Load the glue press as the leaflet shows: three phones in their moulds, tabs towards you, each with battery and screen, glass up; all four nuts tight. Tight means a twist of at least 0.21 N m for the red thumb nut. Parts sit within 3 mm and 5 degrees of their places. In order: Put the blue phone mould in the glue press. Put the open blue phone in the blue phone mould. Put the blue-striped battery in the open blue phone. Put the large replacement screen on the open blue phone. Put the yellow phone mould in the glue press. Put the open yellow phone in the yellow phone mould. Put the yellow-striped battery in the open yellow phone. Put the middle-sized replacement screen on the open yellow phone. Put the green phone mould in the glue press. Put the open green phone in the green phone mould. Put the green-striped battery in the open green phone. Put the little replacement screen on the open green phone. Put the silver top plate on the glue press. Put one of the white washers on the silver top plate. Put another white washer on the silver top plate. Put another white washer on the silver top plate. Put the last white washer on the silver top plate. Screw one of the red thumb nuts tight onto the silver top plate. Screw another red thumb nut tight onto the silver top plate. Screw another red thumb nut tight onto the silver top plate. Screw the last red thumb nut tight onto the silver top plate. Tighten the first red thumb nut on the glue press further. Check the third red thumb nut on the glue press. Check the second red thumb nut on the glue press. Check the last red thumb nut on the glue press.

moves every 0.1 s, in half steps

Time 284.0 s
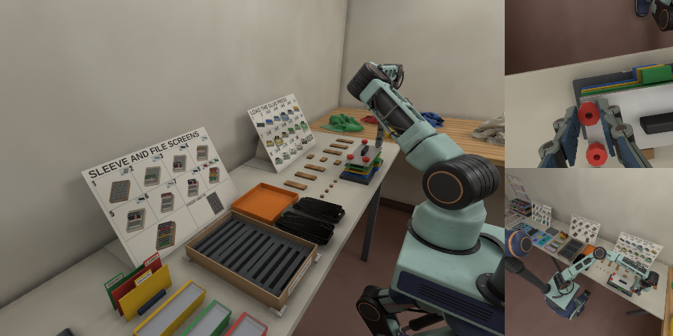C527 R632606528500600500441500420025e581534456

R499502498500610500500
R499502498498604501500
R499502498498564501500
R500502497500522500500
hold
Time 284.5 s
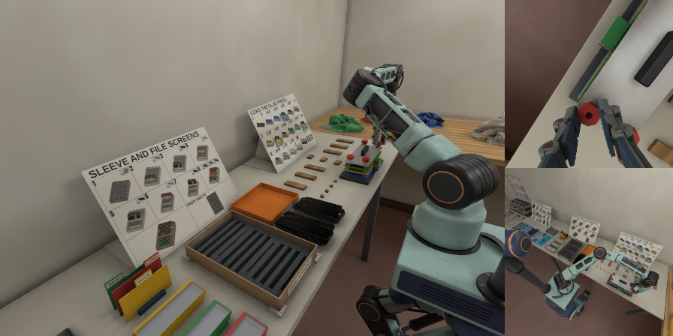C527 R632606528500600500402500478025e578538457

hold
R499502498498500501515
R499502498498500501513
R500502500500498500500
hold
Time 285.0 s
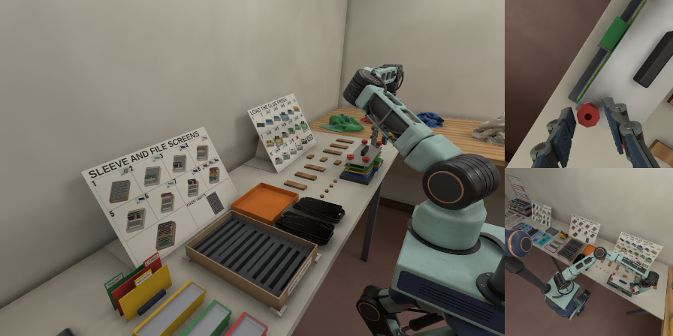C527 R632606528500600500402500478038e579538458

R500500500500492500500
R502500499500454500500e502498499
R503500500500412500500
R500500500500392500500
R500498500502388499500e509476493
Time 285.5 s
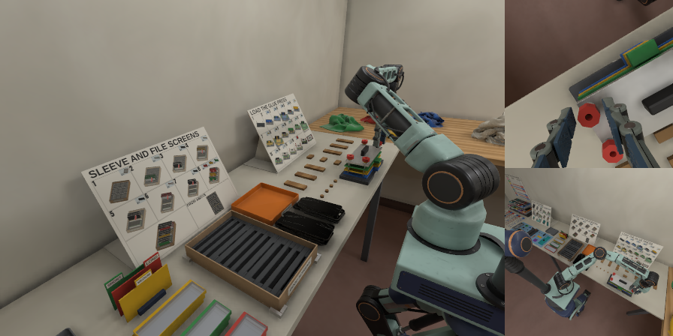C527 R632607528500600500429500430038e580535457

R500498500500388500500
R498500501500390500500e511482494
R500500500500390500500
R500500500502388499500
R501498502502388499500e514480492
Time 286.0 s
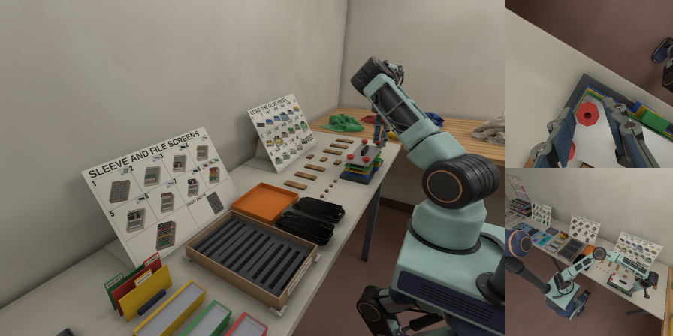C527 R632607528500600500527500404038e584529454

R500498500500390500500
R498500501499388498500
R500500500500388500500
R500500500500390500500e517482492
R502498499502392499500
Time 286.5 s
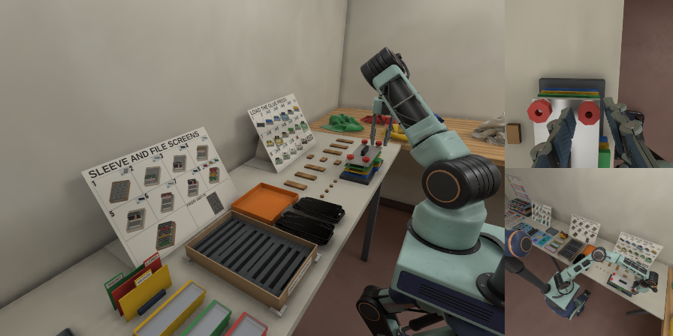C527 R632606528500600500597500477038e589524452

R499500498500390500500
R500500500500388500500
R501500502502388499500e519486492
R500498500502392499500
R499500498499390498500
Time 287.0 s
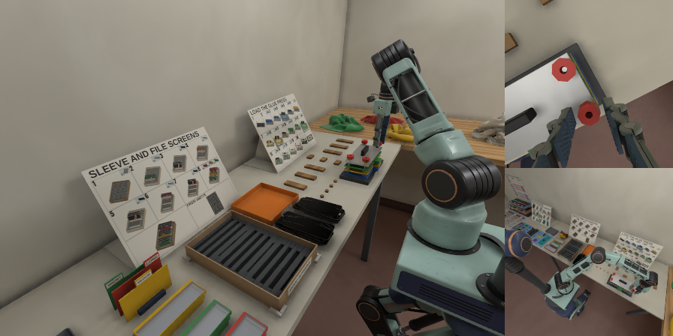C527 R632607528500600500568500573038e594519450

R500498500499390498500
R500500503500388500500
R500500500502388499500e521486494
R500500500502390499500
R497500500500390500500
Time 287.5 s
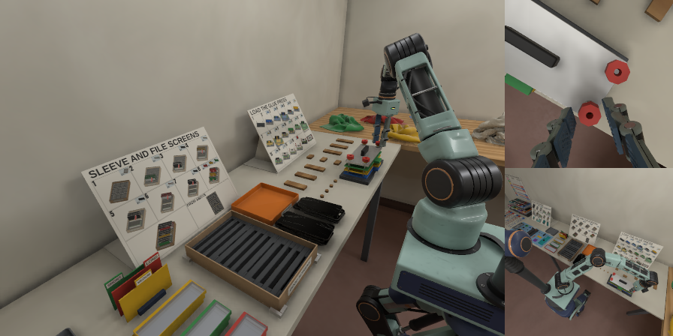C527 R632607528500600500470500595038e601515448

R503498500500390500500
R502498499500396500500e519494495
R500500500500436500500
R498500501500478500482
R500500500
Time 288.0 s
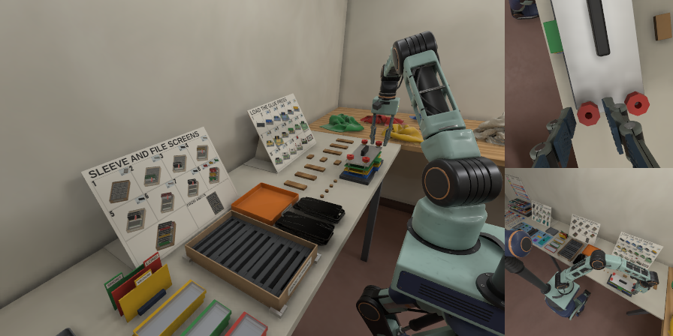C527 R632606528500600500415500553038e605514447

hold
R500500500500500500500
hold
hold
R500500500500508500493
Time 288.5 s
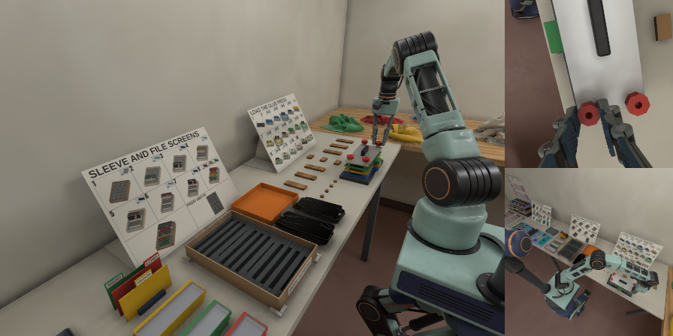C527 R632606528500600500415500553025e605514447

R500500500500548500504
R500500500500588500500
R500500500500606500500
R500502500500612500500
R500502500501612502500e472510507
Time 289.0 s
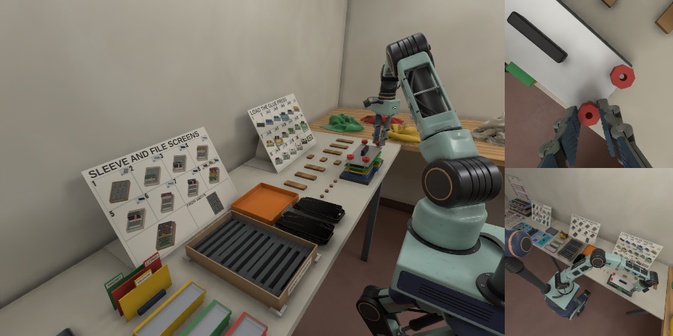C527 R632606528500600500476500597025e601515448

R500502500501610502500
R500502500500610500500
R502502499498612501500
R502502499498610501500e473518508
R500502497498610501500
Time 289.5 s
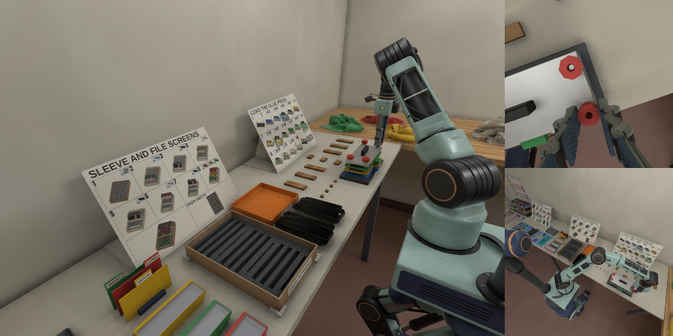C527 R632606528500600501572500569025e594519450

R500502497498612501500
R500502497498610501500
R500502497498612501500e476524511
R500502497498612501500
R500502497498610501500
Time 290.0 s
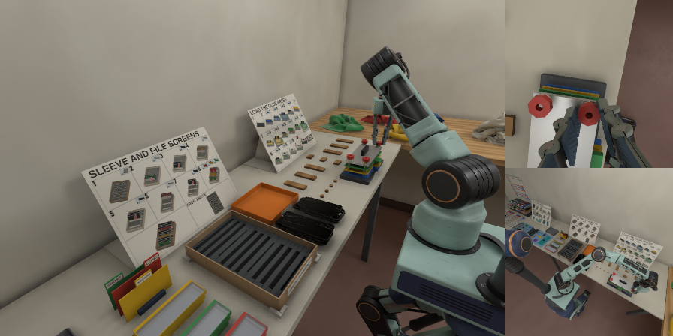C527 R632606528501600501595500470025e588524452

R500502497498610501500
R499502498498610501500e481524512
R499502498500610503500
R499502498500610503500
R499502498498612501500e483526508
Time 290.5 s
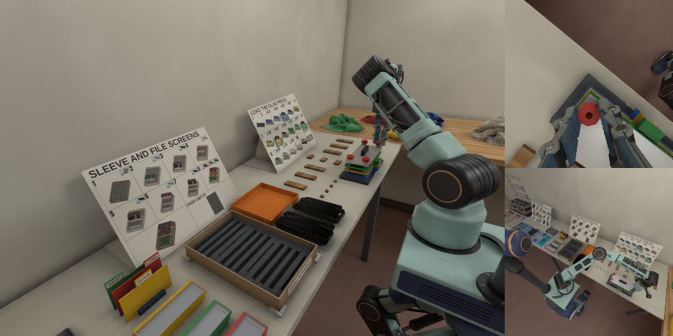C527 R632606528500600500521500402025e584529455

R499502498500612500500
R499502498500610500500
R499504498498610501500e486526508
R499504498500610500500
R499504498500610500500
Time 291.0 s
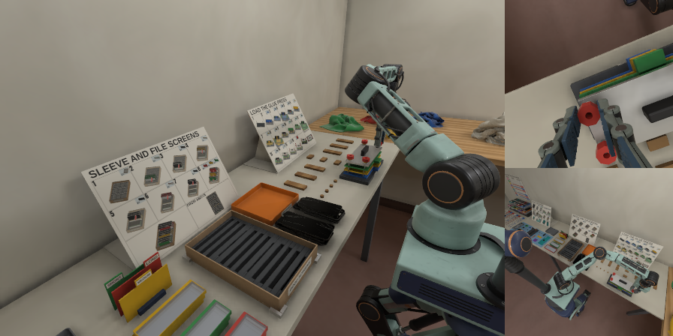C527 R632606528500600500425500434025e580536457

R499504498498602501500e491522507
R499504498500564500500
hold
hold
R500504500498500501500
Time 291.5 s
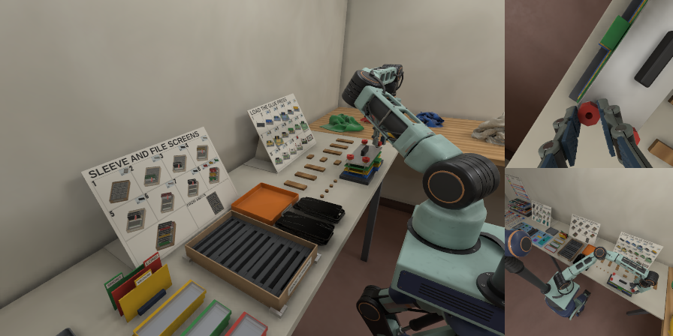C527 R632606528500600500403500478025e578538458

hold
hold
R499504498500498500514
R499504498500498500513
R500502500
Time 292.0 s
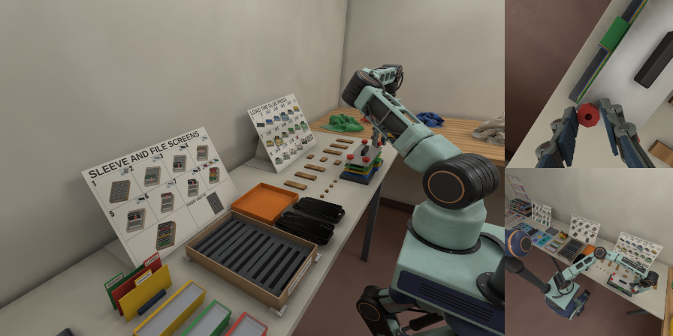C527 R632607528500600500403500478036e578539458

hold
R500500500500492500500
R500500500500454500500
R500500500500412500500e509484495
R502498499500392500500
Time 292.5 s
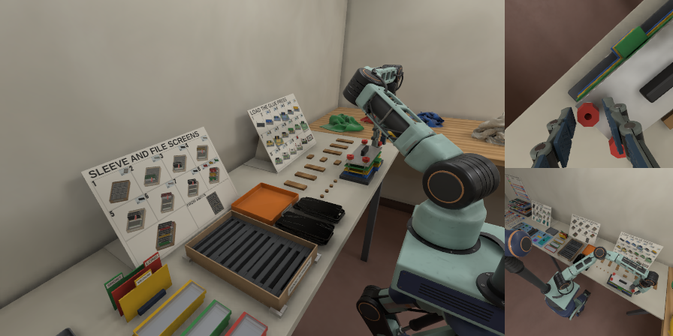C527 R632607528500600500416500446038e579537457

R501498502500390500500
R500500500500388500500e512480493
R500500500500388500500
R500500500500390500500
R501498502502390499500e512480493
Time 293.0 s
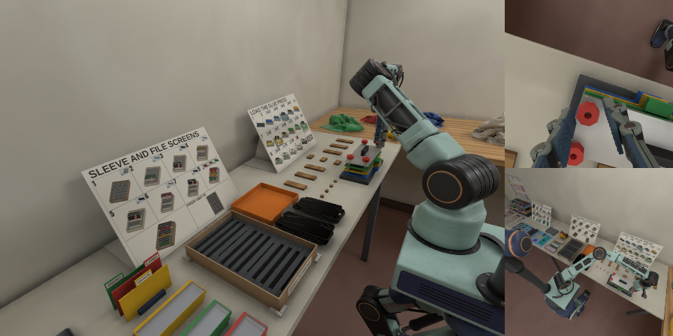C527 R632607528500600500506500400038e583530455

R500500500500388500500
R499500498499390498500
R500498500500390500500e514482492
R500500500500388500500
R498500501502390499500
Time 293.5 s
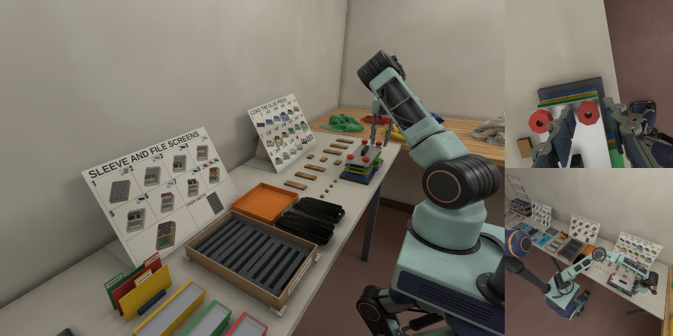C527 R632607528500600500590500456038e587525453

R500500500502390499500
R500498500500390500500e519484492
R500500500500388500500
R500500500500390500500
R500498500500390500500
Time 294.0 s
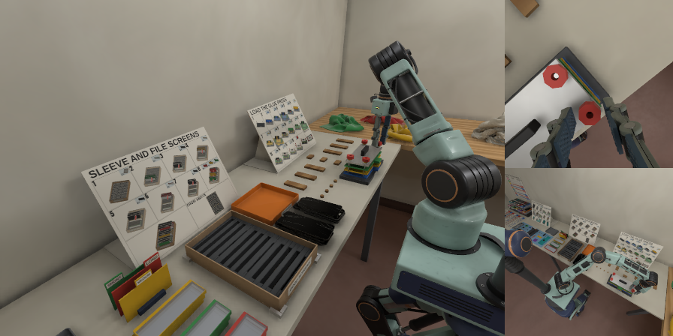C527 R632607528500600500582500557038e593520450

R501498502502388499500e519486492
R500500500502390499500
R499500498500390497500
R500500500499390498500
R498500501500390500500
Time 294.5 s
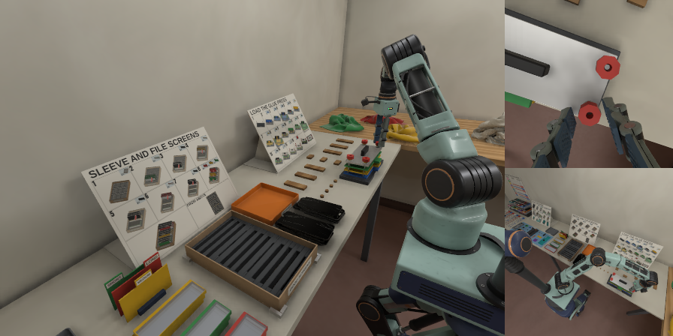C527 R632607528500600500490500600038e600516448

R501500502500390500500e521490494
R500498500500390500500
R500500500500398500500
R502500499500436500500
R500500500500480500482
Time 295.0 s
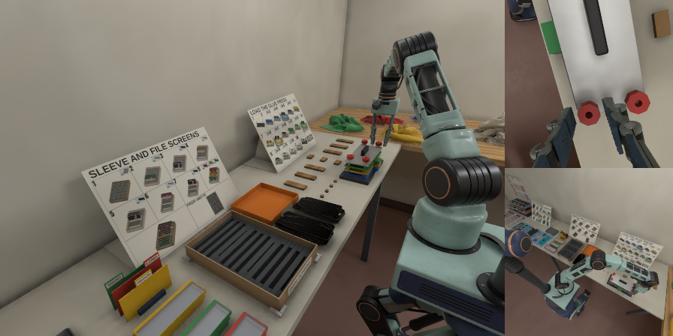C527 R632607528500600500416500554038e606514447

hold
hold
hold
R499500498500508500500
R499500498501546502500
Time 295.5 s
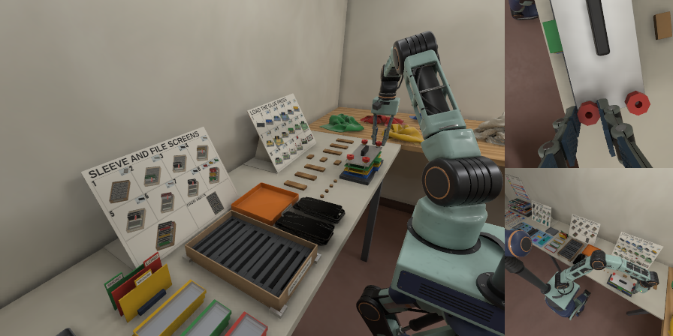C527 R632607528500600500417500555025e606514447

R499500498501588502493
R500500500500608500504e469512506
R500500500498612501500
R500500500500610500500
R499500498500610500500
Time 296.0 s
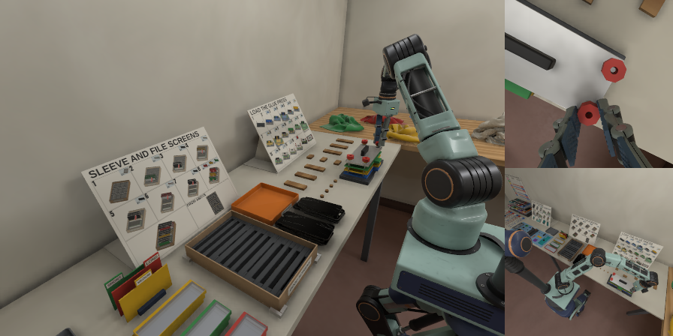C527 R632607528500600500497500600025e599516448

R500500500498612501500
R500500500498610501500e472518509
R500502500500610500500
R499502498500612500500
R500502500498610501500
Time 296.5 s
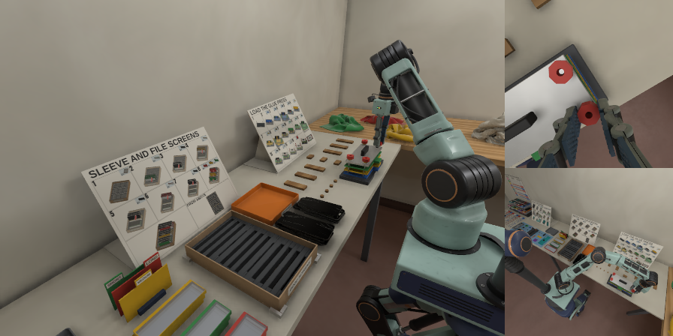C527 R632607528500600500586500552025e593520450

R500502500498612501500e476522511
R500502500500612500500
R500502500500610500500
R500502500500610500500
R500502500501610502500e479524509
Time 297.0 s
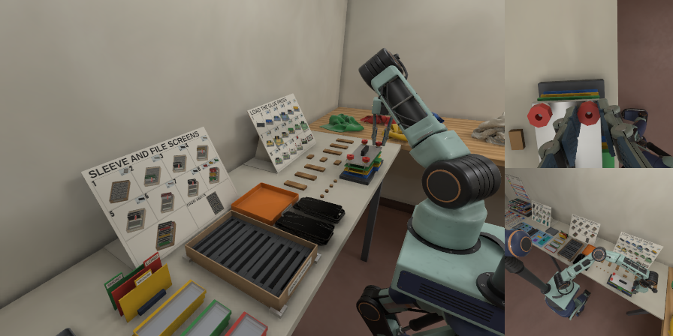C527 R632607528501600500587499451025e587525453

R500502500501612502500
R500502500498612501500
R500502500498612501500
R499502498500612500500e481522508
R499502498500612500500
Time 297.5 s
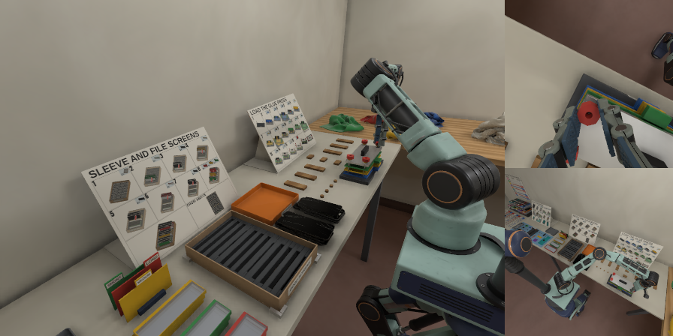C527 R632607528500600500500500400025e582531455

R499502498500612500500
R499502498500610500500e486524508
R499502498500610500500
R499502498500610500500
R500504497500604500500e491520507
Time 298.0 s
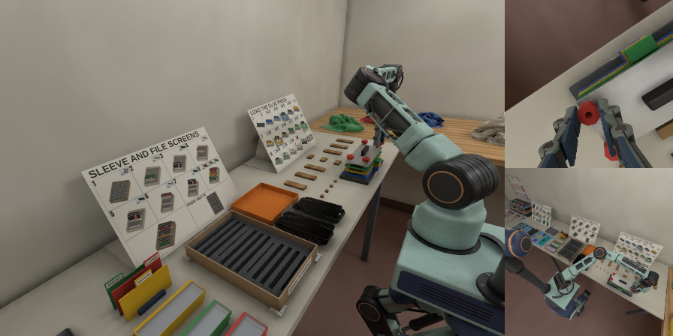C527 R632607528500600500413500450025e579537457

R499504498500566500500
R499502498500524500500
hold
hold
hold
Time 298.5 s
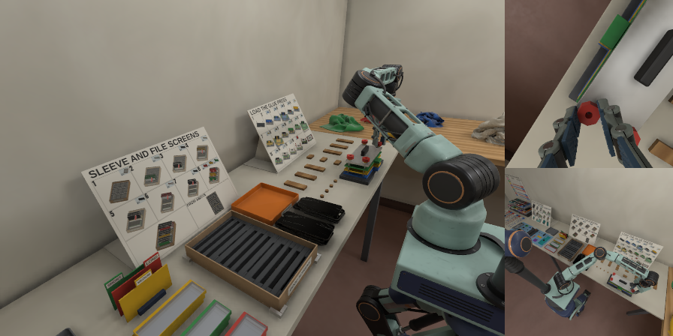C527 R632607528500600500402500478025e578538458

hold
hold
R500502497500498500514
R499502498500498500513
R500502500
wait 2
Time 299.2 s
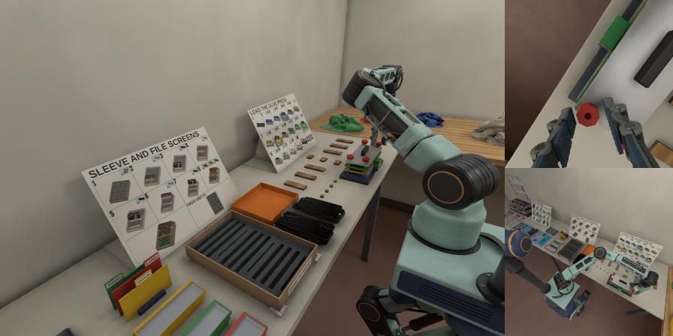C527 R631607528500600500403500477038e578538458

R502500499500466500500
R500500500500418500500e508488497
R500500500500392500500
R501498502500388500500e512480496
R500498500500386500500
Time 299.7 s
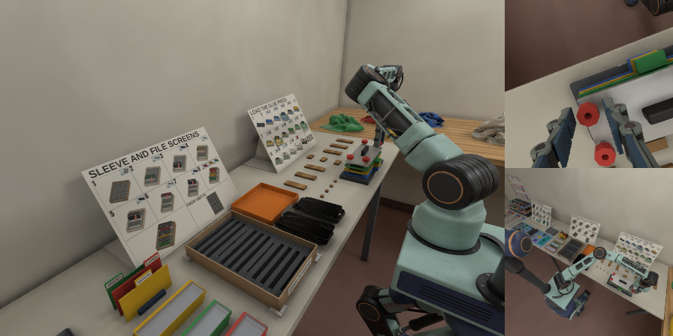C527 R632607528500600500442500419038e580535457

R500500500500384500500
R500500500500386500500e512482493
R501498502500386500500
R498500501500386500500
R500498500502386499500
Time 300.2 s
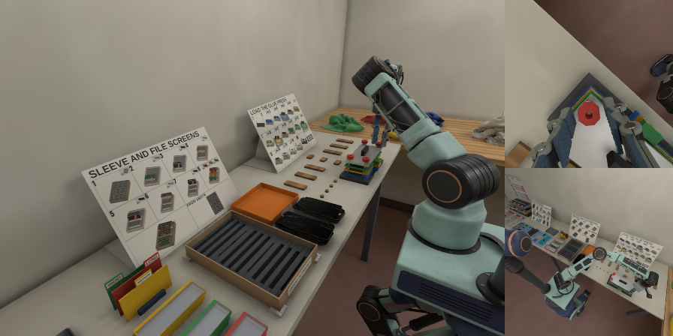C527 R632607528500600500546500411038e585529455

R499500498502386499500e511482491
R500500500500388500500
R498500501499386498500
R500498500502386499500
R500500500500386500500
